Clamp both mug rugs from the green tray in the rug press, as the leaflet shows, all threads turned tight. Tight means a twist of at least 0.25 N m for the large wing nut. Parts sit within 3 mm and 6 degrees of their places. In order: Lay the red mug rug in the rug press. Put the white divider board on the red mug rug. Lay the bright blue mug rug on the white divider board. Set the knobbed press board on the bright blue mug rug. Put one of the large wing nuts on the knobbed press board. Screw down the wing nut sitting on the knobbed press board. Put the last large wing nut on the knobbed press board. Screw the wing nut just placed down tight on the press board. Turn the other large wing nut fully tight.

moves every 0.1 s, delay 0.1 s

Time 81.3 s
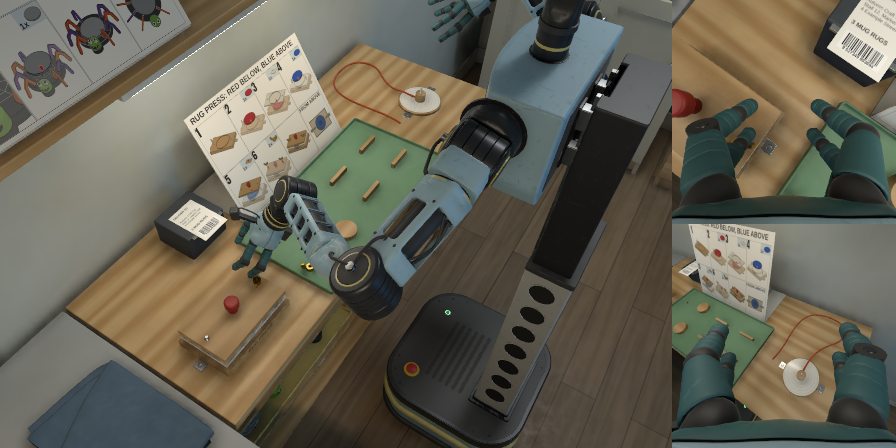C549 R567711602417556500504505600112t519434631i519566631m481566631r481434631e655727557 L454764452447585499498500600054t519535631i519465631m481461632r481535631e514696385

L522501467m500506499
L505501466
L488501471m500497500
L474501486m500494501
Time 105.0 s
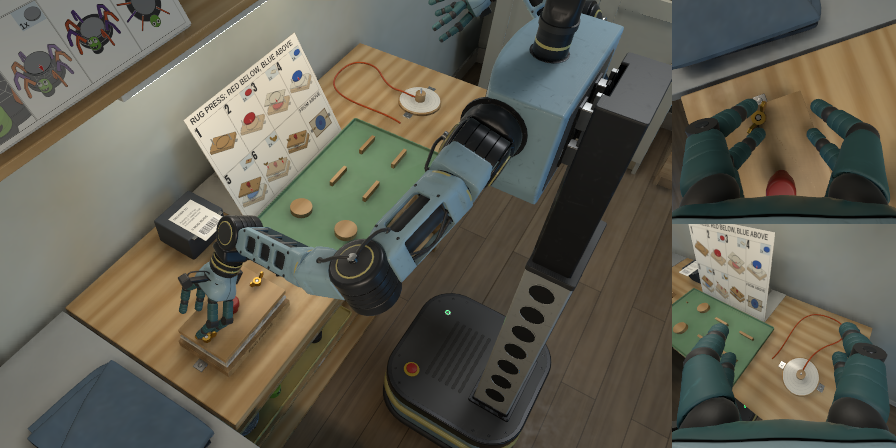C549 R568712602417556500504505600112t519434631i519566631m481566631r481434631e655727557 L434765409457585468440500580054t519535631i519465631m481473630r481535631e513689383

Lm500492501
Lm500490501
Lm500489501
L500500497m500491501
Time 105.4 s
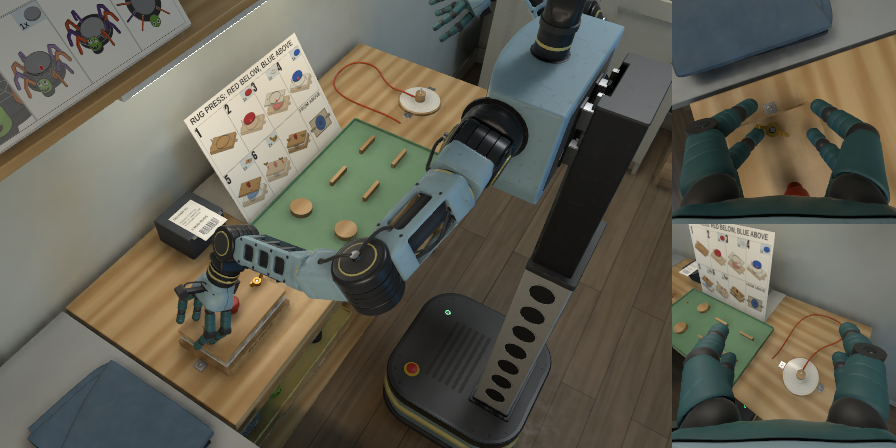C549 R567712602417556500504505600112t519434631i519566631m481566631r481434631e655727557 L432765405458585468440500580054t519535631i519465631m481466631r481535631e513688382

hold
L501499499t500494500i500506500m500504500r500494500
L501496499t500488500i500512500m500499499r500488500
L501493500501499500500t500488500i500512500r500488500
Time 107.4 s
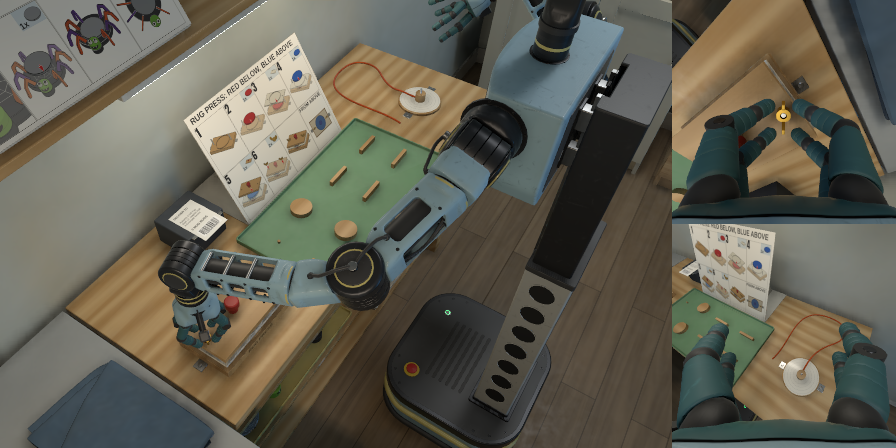C549 R567711602417556500504505600112t519434631i519566631m481566631r481434631e655727557 L436766403500600500407500465017t519516631i519483631m481484631r481516631e510697389

hold
hold
hold
hold
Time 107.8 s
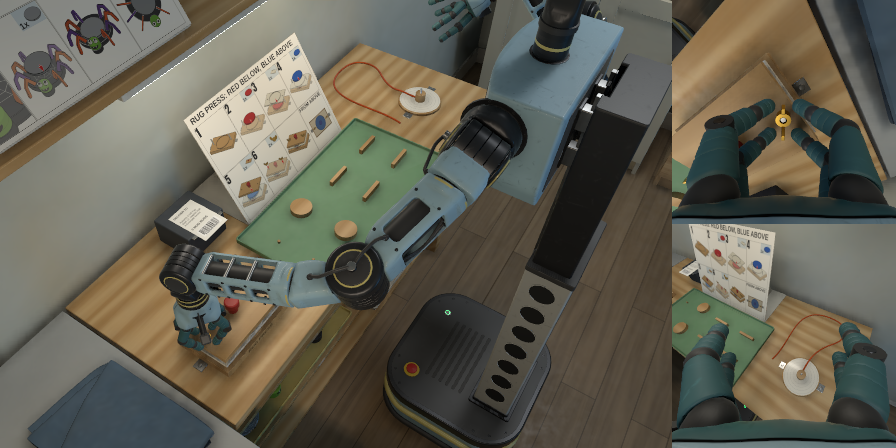C549 R567711602417556500504505600112t519434631i519566631m481566631r481434631e655727557 L436767404500600500406500465017t519516631i519483631m481484631r481516631e510698390

Lt500496500i500504500m500506499r500495500
hold
Lt500496500i500504500m500505500
Lt500495500i500504500m500504500r500495500
Li500504500m500504500r500495500
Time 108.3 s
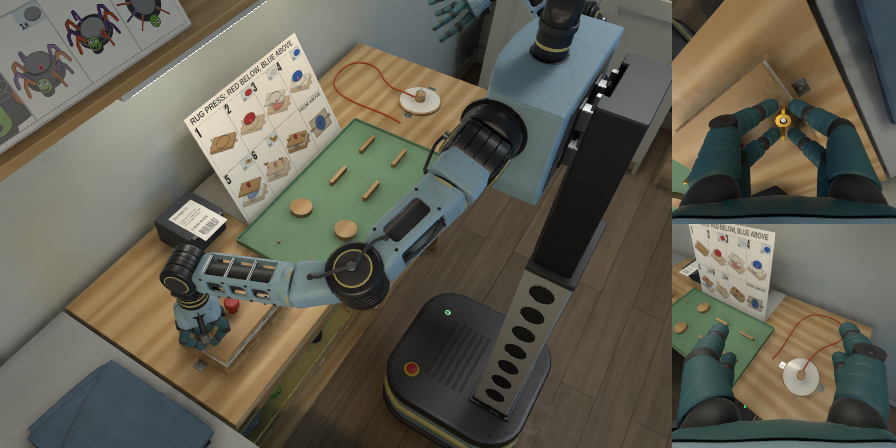C549 R567711602417556500504505600112t519434631i519566631m481566631r481434631e655727557 L436767404500600500406500465007t519511631i519487631m481489631r481511631e510698390

Lt500495500i500504500m500505500
Lt500495500i500504500m500499500r500495500
Lt500501500i500504500m500499500r500501500
Lt500496498i500506498m500508497r500493497
Lt500488494i500517491m500521490r500482491
Lt500481490i500527483m500529483r500472483
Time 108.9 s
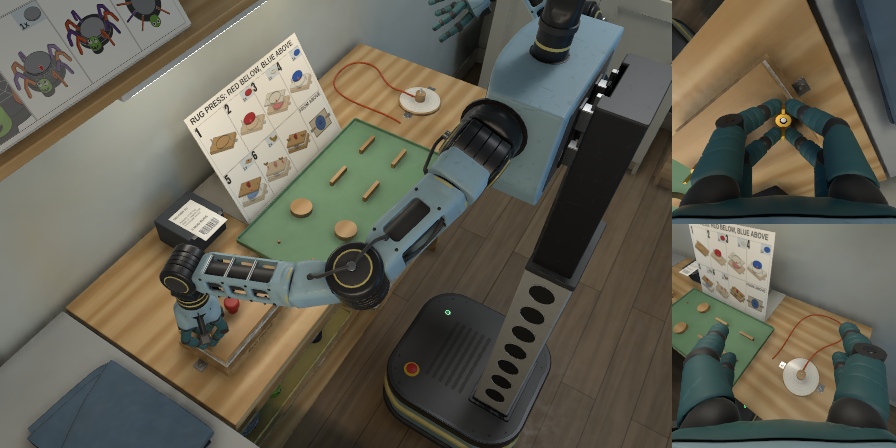C549 R567711602417556500504505600112t519434631i519566631m481566631r481434631e655727557 L436767404500600500406500465000t519507631i519492631m481492631r481507631e510698390

Lt500480488i500528481m500530481r500471480
L501499499500511500500t500481489
L501499499500532500500r500472481
L501499499500552500500
L501499500500564500500
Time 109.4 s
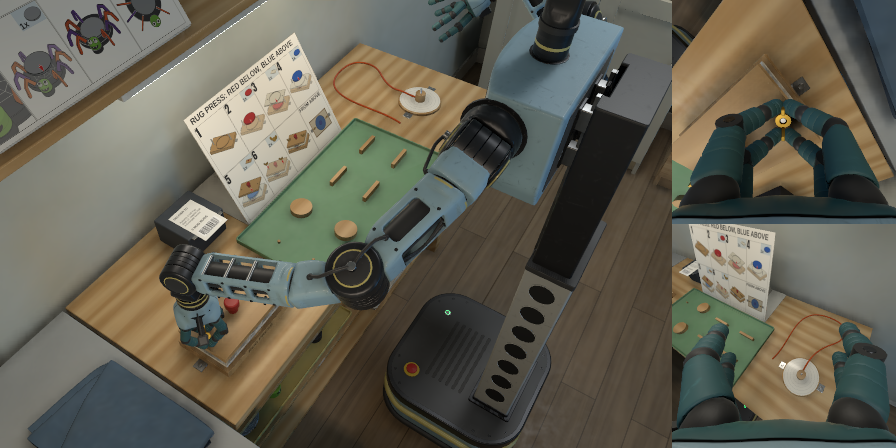C549 R567711602417556500504505600112t519434631i519566631m481566631r481434631e655727557 L436767403500600500402500481000t519506630i519492630m481492631r481506630e510698390

L502499500500569500500
L502499499500570500500
L502498499500571501500
L502498499500571501500
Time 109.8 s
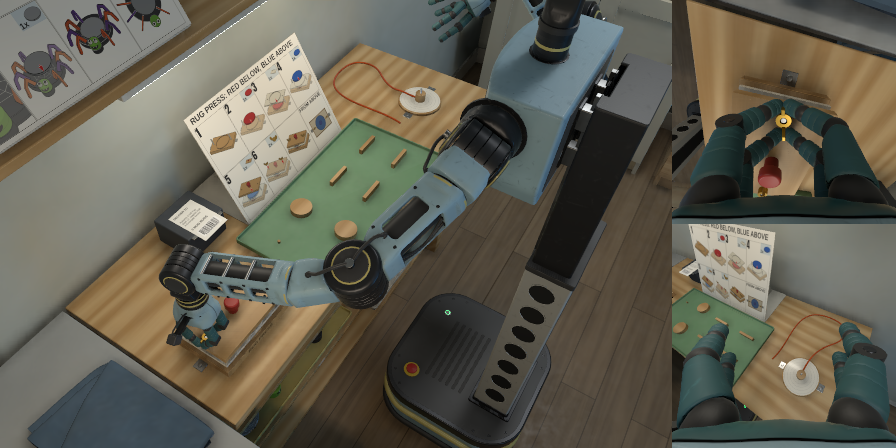C549 R567712602417556500504505600112t519434631i519566631m481566631r481434631e655727557 L436768404501600500415500552000t519506630i519492630m481493631r481507631e510696389

L501498499500571501500
L501499499500571500500t500482490m500527483
L501498499500560500500
L501498499500540500500
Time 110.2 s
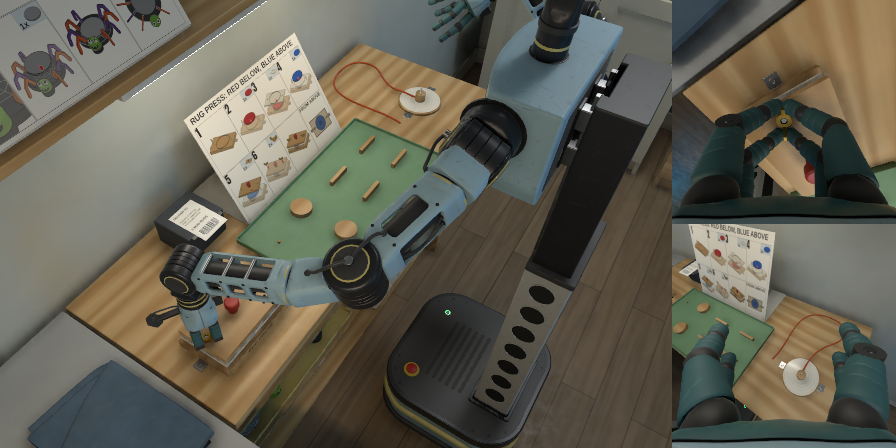C549 R567711602417556500504505600112t519434631i519566631m481566631r481434631e655727557 L436768404500600500474500597000t519505630i519491631m481495630r481509631e509695389

hold
hold
Lt499484491i500530481m500524484r500468479
hold
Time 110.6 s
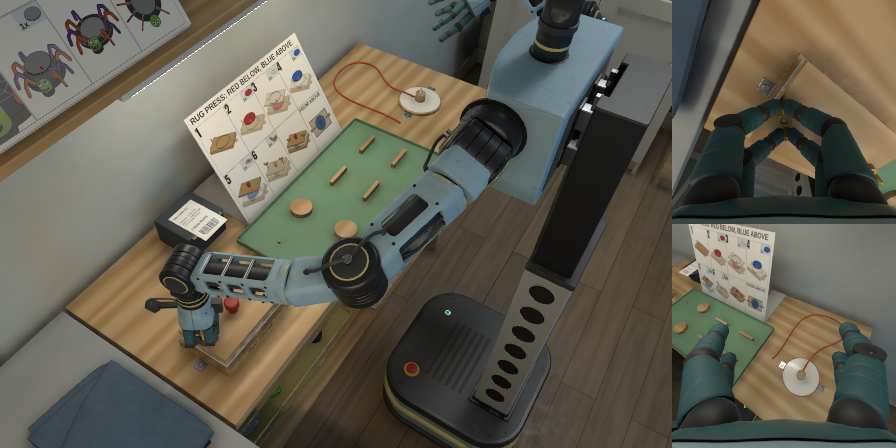C549 R567712602417556500504505600112t519434631i519566631m481566631r481434631e655727557 L436768404500600500498500600000t519504630i519491631m481496630r481509631e509695389

Lt500488494i500524487m500519489r500475486
Lt500496498i500508496m500507497r500491496
Lt500501500i500499500m500499500r500501500
Lt500503500i500497500m500497500r500503500
L502499499t500504500i500495500m500495500r500504500
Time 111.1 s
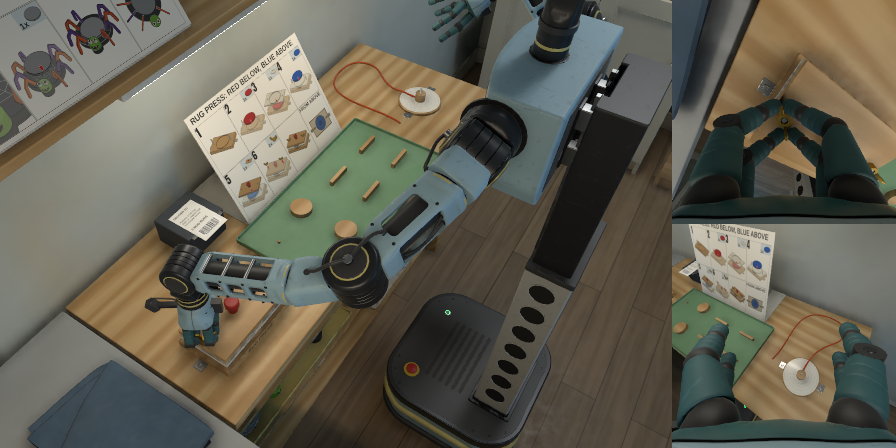C549 R567711602417556500504505600112t519434631i519566631m481566631r481434631e655727557 L436767404500600500499500600001t519506630i519489631m481494631r481512632e509695389

Lt500509500i500492500m500490500r500506499
Lt500509500i500496500r500506499
Lt500506501r500502500
hold
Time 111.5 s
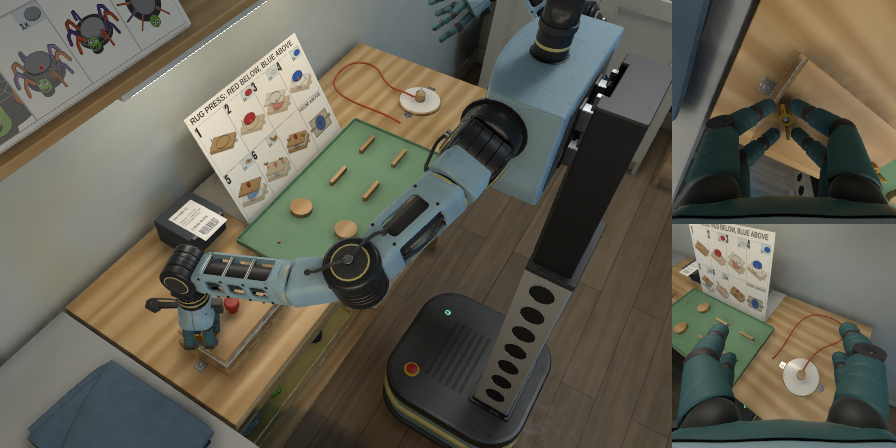C549 R567711602417556500504505600112t519434631i519566631m481566631r481434631e655727557 L436767403500600500499500600016t519515630i519483631m481486630r481518631e509695388

hold
L501495501m500499501r500499500
L502490502
L504481505500498501500
L508475509500494502500
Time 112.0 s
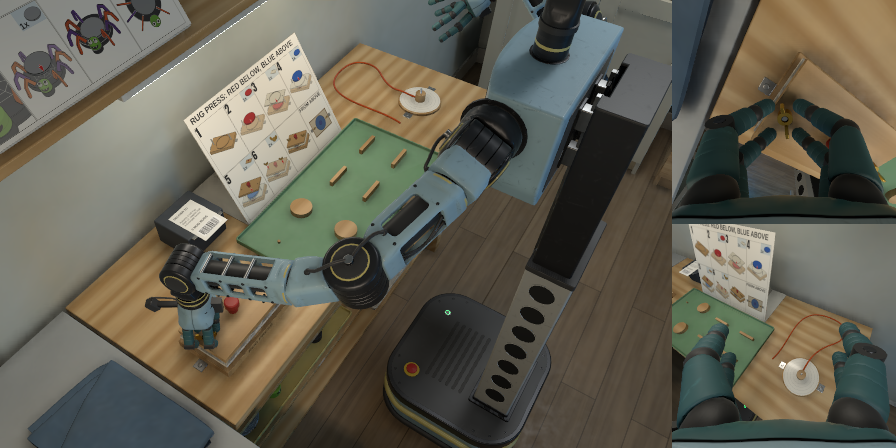C549 R567711602417556500504505600112t519434631i519566631m481566631r481434631e655727557 L436766404500600500499500600017t519517631i519483631m481483631r481517631e510693388

L513474518501487505500
L519478526501479508500
L525484536502472510500
L530489542502466511500
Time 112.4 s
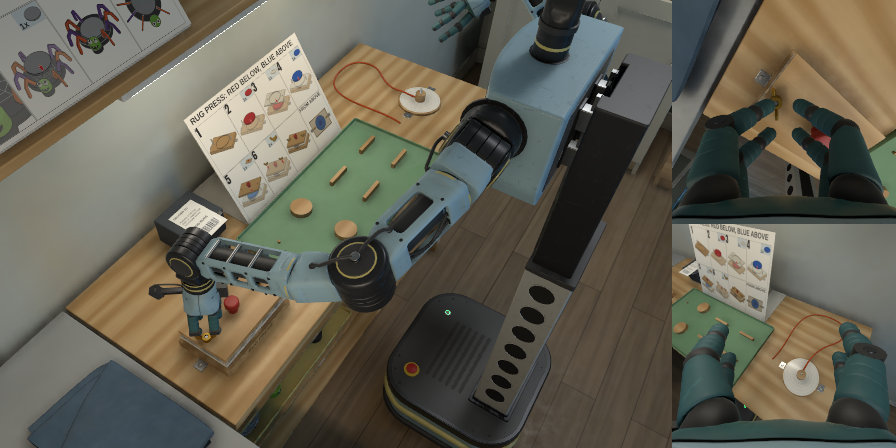C549 R567711602417556500504505600112t519434631i519566631m481566631r481434631e655727557 L440759409494600499485500599017t519517631i519483631m481483631r481517631e513684381

L533494547503463507500
L534499548504462502500
L533503549505462495500e498528507
L530506547505463491500
